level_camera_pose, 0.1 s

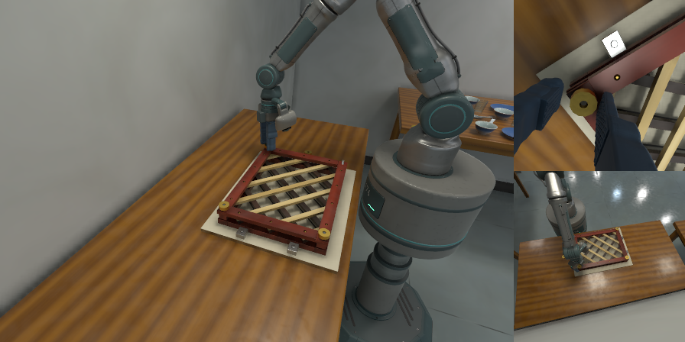R 57 499 902, 4 99 -10, 36 -10 -93, 41. Base. Camera 576, 1 56 83, 100 -2 0
R514625475504599490536490407041 B500500500

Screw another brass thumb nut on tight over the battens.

R516625477508599493576489435041
